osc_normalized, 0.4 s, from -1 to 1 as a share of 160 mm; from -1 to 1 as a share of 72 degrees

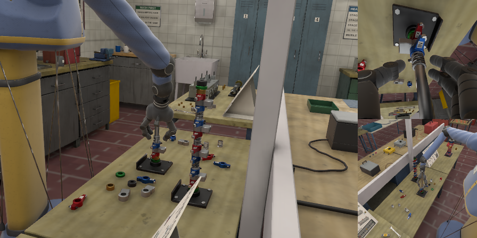R 592 -310 152, -6 47 -88, -98 14 14, 46, tips 0 -35 176, 15 33 178, -15 34 178. Base. Camera 650 -1614 602, 2 96 -28, 100 -1 6

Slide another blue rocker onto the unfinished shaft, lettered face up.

[-0.009, -0.178, 0.064, -0.022, -0.001, -0.021, 0.39, 0.000, 0.000, 0.000, 0.000, 0.000, 0.000, 0.000, 0.000, 0.000, 0.000, 0.000, 0.000]
